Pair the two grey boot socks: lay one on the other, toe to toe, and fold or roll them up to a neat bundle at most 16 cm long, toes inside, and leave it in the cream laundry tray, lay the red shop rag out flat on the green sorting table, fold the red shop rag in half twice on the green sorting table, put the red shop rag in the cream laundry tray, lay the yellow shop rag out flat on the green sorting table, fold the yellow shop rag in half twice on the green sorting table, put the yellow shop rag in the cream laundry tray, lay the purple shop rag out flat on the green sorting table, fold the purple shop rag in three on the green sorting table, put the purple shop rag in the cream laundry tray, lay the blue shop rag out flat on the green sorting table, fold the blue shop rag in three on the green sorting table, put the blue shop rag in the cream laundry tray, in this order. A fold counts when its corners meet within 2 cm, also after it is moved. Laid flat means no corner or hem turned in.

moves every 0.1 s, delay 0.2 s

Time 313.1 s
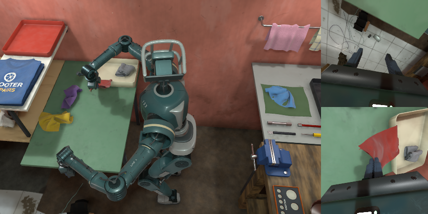C552 R393828551501595531507469595003e442771590 L388833402500600500600500509066e452773361

R500521481502500500500
R500520480
R500519479501499501500
R500519479e489507483
R500519478e490507483
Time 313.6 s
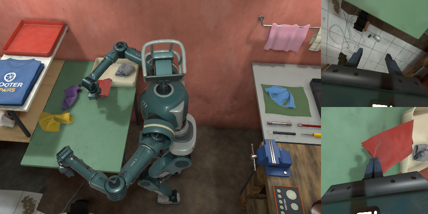C552 R393840541502594534507466594003e436777582 L388833402500600500600500509066e452773361

R499518477500500501500e490508482
R499517476
R499515476500500502500
R500514476
R500511475500499501500
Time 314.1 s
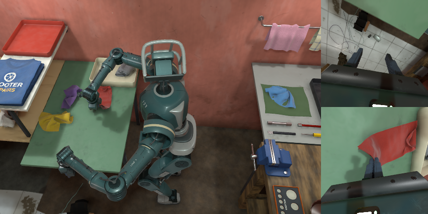C552 R393849529500594534507466594003e430781573 L388833402500600500600500509066e452773361

R499508474500499501500
R500507473500499502500
R500505473
R500504472
R499504471500500501500e494503472
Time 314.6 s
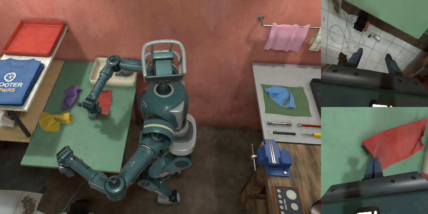C552 R393855515498594534506466594003e426786561 L388833402500600500600500509066e452773361

R499504471500499502500e495501473
R499504472500499502500
R498503472
R497502472500500502500
R498502472500499502500
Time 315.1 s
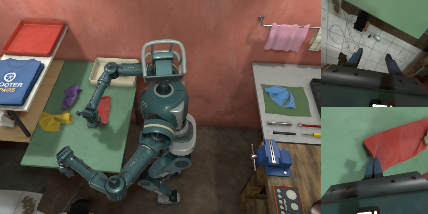C552 R393857500495594535506466594003e424788548 L389833402500600500600500509066e452773361

R498503472500499502500
R498502471
R498501473500499502500
R499500483
hold
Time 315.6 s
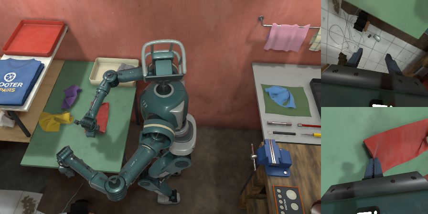C552 R392859485493593535507466594003e424790533 L388833402500600500600500509066e452773361

hold
hold
hold
hold
R499506499498501499500
R499511498495501498500e501503506
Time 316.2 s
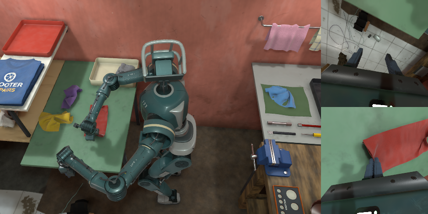C552 R392859481491593535506466594003e425791529 L388833402500600500600500509066e452773361

R500511498493501498500
R500507498493500499510
R500504497494500499506
R500501496495500499509
R500501495495500500500
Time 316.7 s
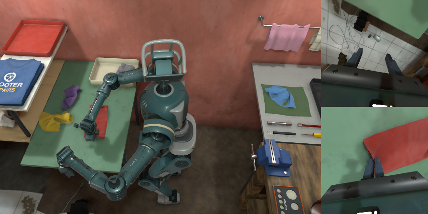C552 R391863480494596526507475597011e425793532 L388833402500600500600500509066e452773361

R500500496495500501516
R499500496495500501500
R499500495496500500507
R500501495496500500500
R500501495495500500500
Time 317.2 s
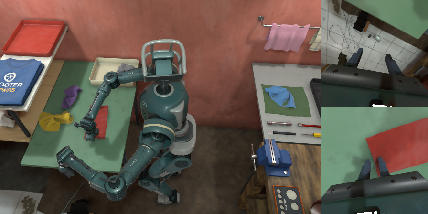C552 R391863478493598517507484598028e425793535 L388833402500600500600500509066e452773361

R500500494496500500500
R499500492497500501500
R499500489497500501500
R499500488498500501500
R499500488498500501500
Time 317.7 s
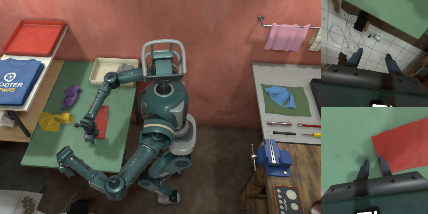C552 R391863474493599510507491599031e425795536 L388833402500600500600500509066e452773361

R500499489498500501500
R499496494497500501500
R499490497497500501500
R500478500497500501500
R501468502497500500500e497482513
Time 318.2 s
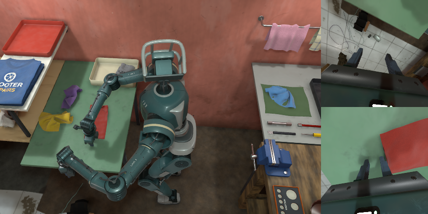C552 R391862469491599505507495600031e425795533 L388833402500600500600500509066e452773361

R500469506e497483512
R501476510498500499496e498487515
R502483522
R501485535500500500496
R502488547500500499500
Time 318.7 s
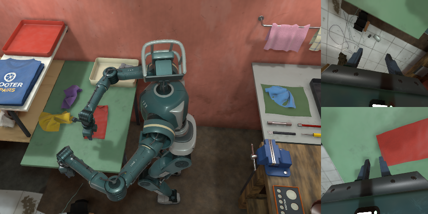C552 R391848472491600501507500600027e424788539 L388833402500600500600500509066e452773361

R502490553500500499496
R502493553500500499500e512493549
R502496550500500499497
R501500547
R500502545501500499497
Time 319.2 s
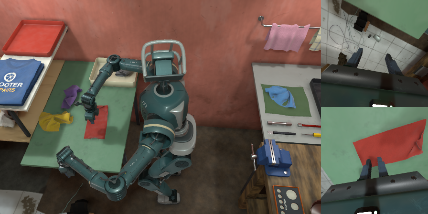C552 R392843498492600500507500600016e427785563 L388833402500600500600500509066e452773361

R500505544
R500507543500500500497
R500510544e521501531
R499511541
R499508526
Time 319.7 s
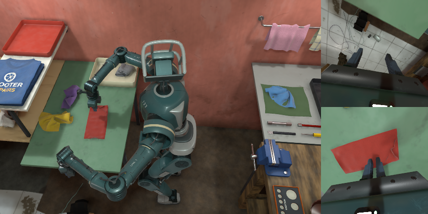C552 R392845522492600500507500600010e436786582 L388833402500600500600500509066e452773361

hold
R500500500
hold
R500502499500500499503
R500512493500498498500
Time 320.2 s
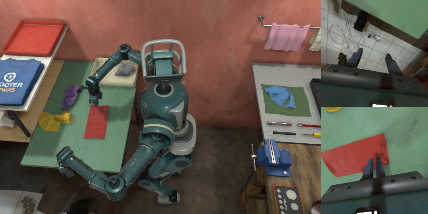C552 R391848531492600501507500600010e441786589 L388833402500600500600500509066e452773361

R501522487500496496496
R501526487500495495500
R500524490500496496500
R500521495500497498500
R500519498500499499500
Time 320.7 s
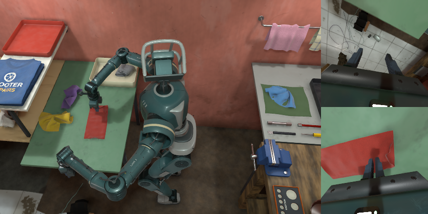C552 R392856526498600500501500600007e438790585 L388833402500600500600500509066e452773361

R500515500
R500511500500500500507
R500506502
R500502504500500500509
R500501505
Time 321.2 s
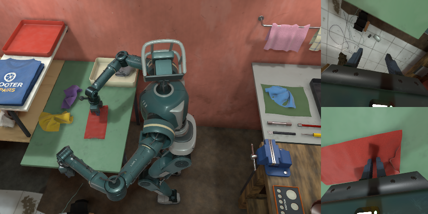C552 R392865526500600501500499600014e437795583 L388833402500600500600500509066e452773361

R500501504499500500508
R500501505
R500501505500500500508
R500501505
R500501505500500500507
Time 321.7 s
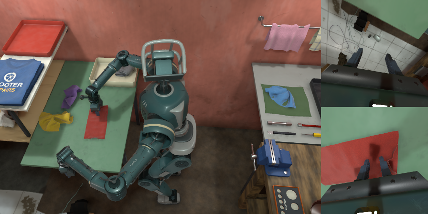C552 R391865528499600500500500600033e438795584 L388833402500600500600500509066e452773361

R501501505
R501501504500500500508
R500501505e500495502
R500501505500500500508e500495502
R500501506e502499503
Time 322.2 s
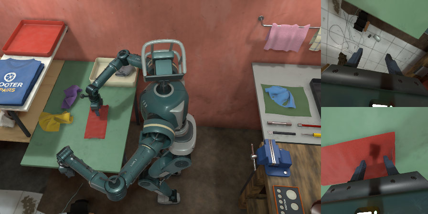C552 R392865530499600500499500600051e439795586 L388833402500600500600500509066e452773361

R500501505500500500508
R500501505
R500501505500500500507
R501501505
R501501505500500500508
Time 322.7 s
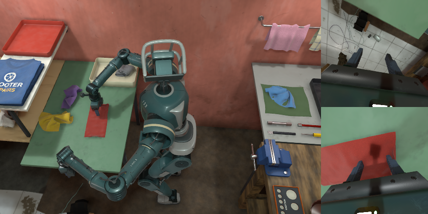C552 R391865533499600500500500600071e440793587 L388833402500600500600500509066e452773361

R500501505
R500500505
R500497503
R500492501
R500486500
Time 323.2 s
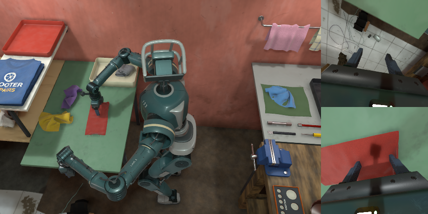C552 R392864535499600500500500600082e441793588 L388833402500600500600500509066e452773361

R500482500
R497479501500500502500
R495477502501500505500
R492475502501500507500
R490474502501500507500
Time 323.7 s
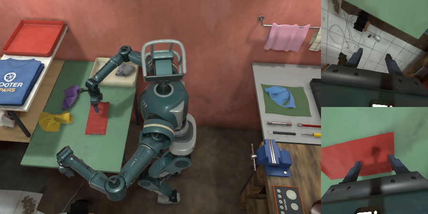C552 R391856535497600500499500600082e442790590 L388833402500600500600500509066e452773361

R493483502
hold
hold
hold
hold
R498501503498494502500
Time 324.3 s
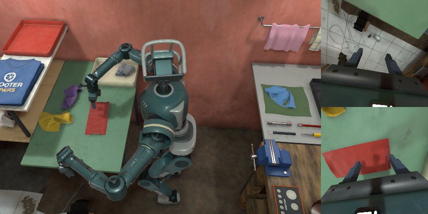C552 R388847536490599501500499600082e443786591 L388833402500600500600500509066e452773361

R497501505497487504497
R496501507497484504500e509497510
R496501507497483503500e509499509
R496501507497484503500e510502509
R496501507497484504497e510502509
R496501507497484504500
